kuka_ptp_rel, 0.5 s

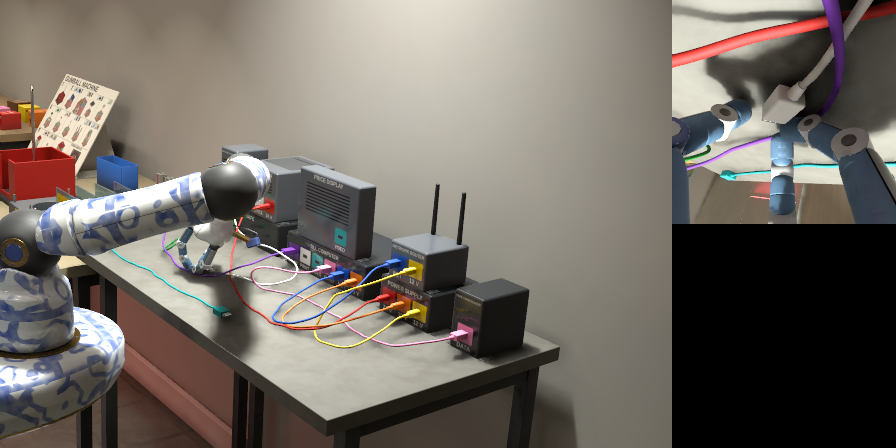R joints 42 71 85 106 -49 63 -150, 465 186 15, -17 45 -88, -93 -38 -2, 17, tips 0 -36 147, 5 2 145, -7 3 146. Torso joints 415. Base. Camera -424 -1419 653, 59 75 -28, 80 -60 6

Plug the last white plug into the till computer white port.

PTP_REL {A1 1.85, A2 0.40, A3 0.09, A4 -0.79, A5 0.35, A6 1.40, A7 -2.32}
GRIP(13.5)
